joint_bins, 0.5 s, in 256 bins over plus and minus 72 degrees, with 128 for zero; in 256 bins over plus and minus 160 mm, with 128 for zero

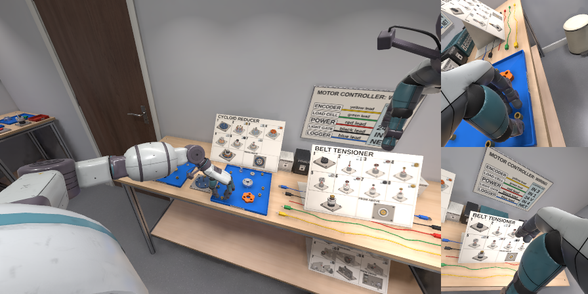R joints 98 22 -50 106 51 -115 60, 694 0 483, 0 0 -100, 100 0 0, 119, tips 21 -13 152, 30 130 154, 6 130 155. L joints 31 71 -26 101 95 -51 -43, 595 442 34, 2 -2 -100, -63 78 -3, 20, tips 21 -38 154, 33 -78 155, 9 -77 154. Torso joints 520. Camera 153 59 666, 64 56 -53, 66 -75 0

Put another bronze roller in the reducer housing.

128 128 128 128 128 128 128 255 128 128 128 128 128 128 128 128 128 128 127 128 127 127 129 127 42 128 128 128 128 128 128 128 128 128 128
